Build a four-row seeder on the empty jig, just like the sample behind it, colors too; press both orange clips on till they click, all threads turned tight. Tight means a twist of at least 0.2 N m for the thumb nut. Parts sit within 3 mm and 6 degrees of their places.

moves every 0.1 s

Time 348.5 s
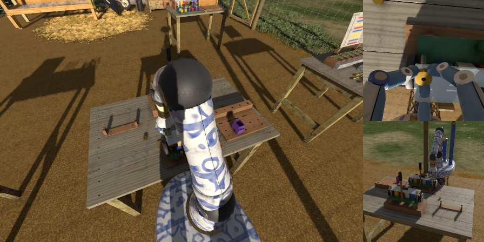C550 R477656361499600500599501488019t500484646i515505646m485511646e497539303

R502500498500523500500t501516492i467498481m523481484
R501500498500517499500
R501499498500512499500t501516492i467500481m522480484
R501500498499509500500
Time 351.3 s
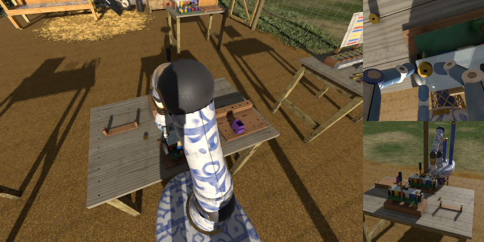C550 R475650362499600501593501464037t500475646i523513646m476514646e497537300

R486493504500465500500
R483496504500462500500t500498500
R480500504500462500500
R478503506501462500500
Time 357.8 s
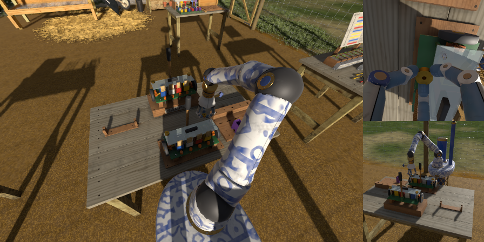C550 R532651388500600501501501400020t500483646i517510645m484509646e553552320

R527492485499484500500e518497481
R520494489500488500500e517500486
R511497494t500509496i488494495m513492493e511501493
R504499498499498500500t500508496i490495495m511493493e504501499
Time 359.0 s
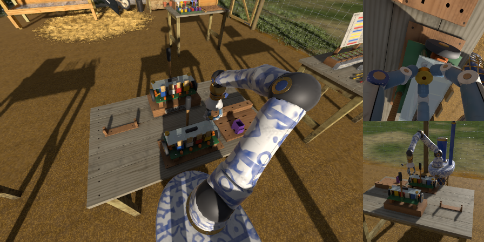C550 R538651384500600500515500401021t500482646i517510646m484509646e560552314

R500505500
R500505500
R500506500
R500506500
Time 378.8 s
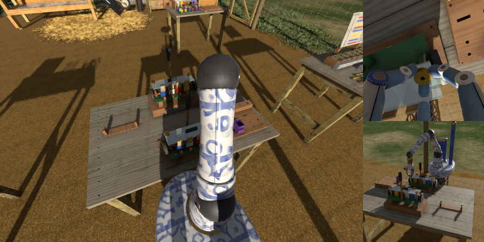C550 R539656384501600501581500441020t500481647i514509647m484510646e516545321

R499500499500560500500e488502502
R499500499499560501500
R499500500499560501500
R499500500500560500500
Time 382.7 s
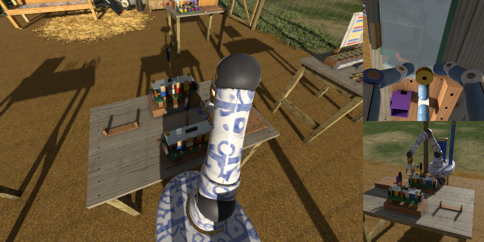C550 R539656384500600501489499599035t500475646i521515647m479513646e527544320

R500500499500440500500
R500500498500439500500i500495499
R500500497499440499500i502490499
R501500497499439499500i505486499
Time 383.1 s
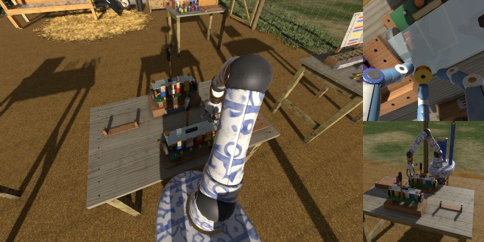C550 R539656384501600501417500555034t500475646i519518647m478512647e532544318

R500500499500439500500i504491499
R500500500500440500500i501499500
R500500500500440500500i500502501
R500500500500439500500
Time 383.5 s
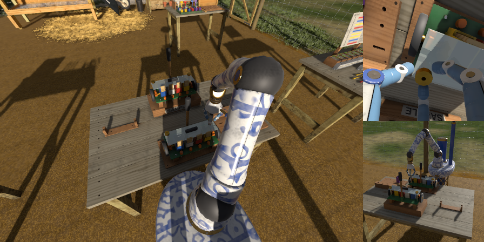C550 R539656384500600501404501471034t500475647i522511646m478512647e538545318

R500500500500439500500
R500500500500440500500
R501500500500440500500t500502500i498499500m502499500
R501500500500440500500t500505500i496497500m504498500e521507498
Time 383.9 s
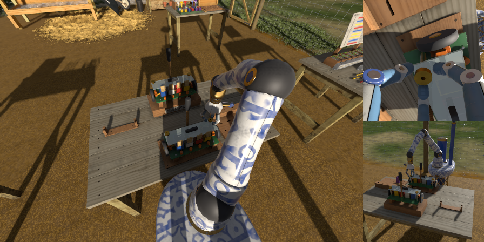C550 R539656384500600501461501408033t500475647i521512647m479512647e545546317

R500500500500442500500i495497500m504498500e533512497
R500500500500460500500t500505500i496497500m504498500e529512497
R501500500501483500500t500505500i495497500m504498500
R500500500t500501500i495497500m505497500
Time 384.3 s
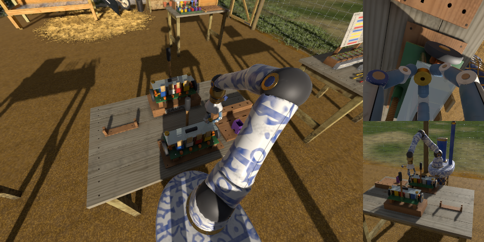C550 R539656384500600501518501402023t500480647i517509647m482510647e554550316

Rt500502499i498499499m502499499
Rt500506497i493496496m507496496
Rt500510495i489494493m511494493
R500500500500502500500t500511495i488493493m513493493
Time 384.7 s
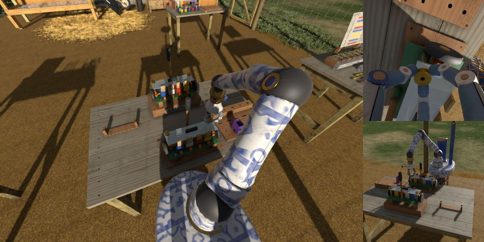C550 R539656384500600501518501402021t500481646i515509646m483510646e554550316

R500500500500520500500t500510496e503502501
R499500500500543500500
R500500500500558500500i488494494
R499500500500561500500m511492494
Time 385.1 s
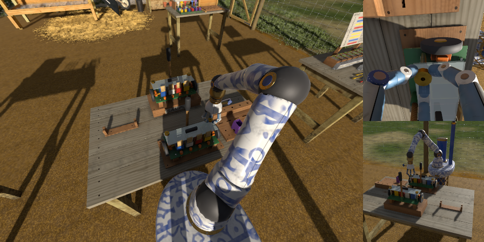C550 R539656384501600501467501406021t500482646i516508646m484510646e552549316

R500500500500561500500
R500500500500561500500
R500500500500561500500
R500500501500561500500
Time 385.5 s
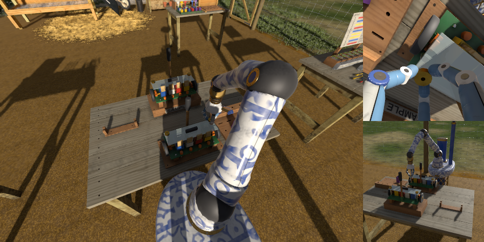C550 R539656384501600501406501466020t500482646i516508646m484511646e544546317

R500500501500561500500i487495494m511490494
R500500501500561500500
R501500501500561500500
R501500501500561500500
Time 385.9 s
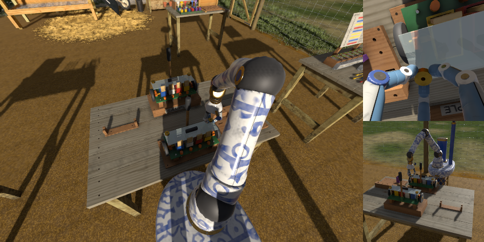C550 R539656384500600500414500551021t500482646i516509646m484510646e538545318

R501500501501561500500
R501500500501561500500
R501500500500561500500
R501500500499561500500
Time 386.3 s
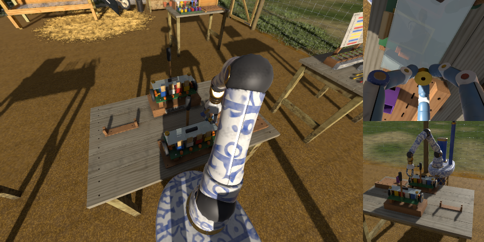C550 R539656384500600501485499599021t500482646i516509646m484510646e531544319

R501500500500561500500
R501500500500561500500
R501500499500561500500
R501500499500559500500i486495493m510490494
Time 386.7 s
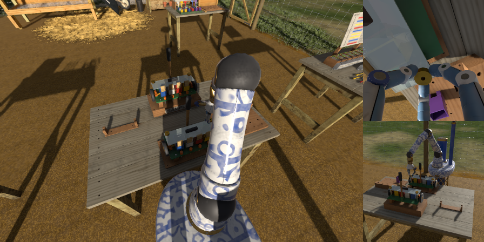C550 R539656384500600501567499574021t500482646i516509646m484510646e525544320

R501500499500541500500
R501500499500518500500
hold
hold
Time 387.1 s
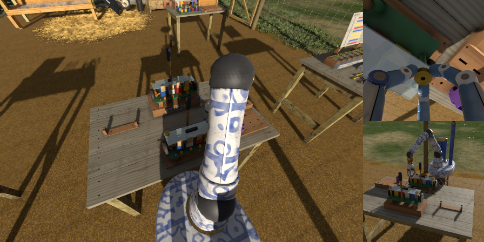C550 R539656384500600501590500544021t500482646i516509646m484510646e523544320

hold
R500500499500501500500t500514493i480491489m516487490
R500500499500509500500t500519490i474488484m521484485
R500500499499518500500i474488483m522483484
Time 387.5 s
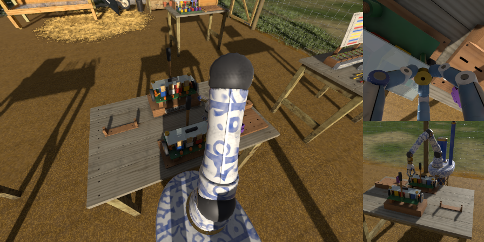C550 R539656384500600501593500536020t500482646i515509646m484510646e523544320

R500500499499522500500
R500500499500523500500t500519490i475487484
R500500499500524500500
R500500499500524500500
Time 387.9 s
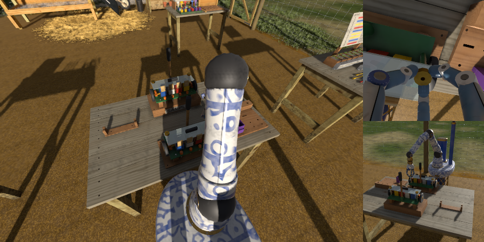C550 R539656384500600501600500502019t500482646i515509646m484509646e520545321

R500500499500524500500
R500500499500524500500
R500500499499524500500
R499500499499524500500
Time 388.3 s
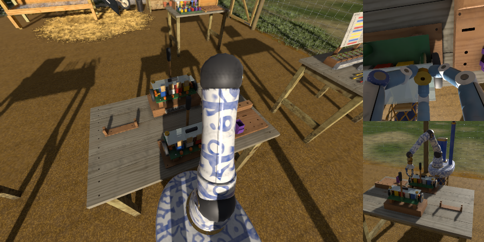C550 R539656384500600501595500468019t500482646i515509646m484509646e518545321

R499500499500524499500
R499500499500524499500
R499500499500523500500
R499500499500523500500
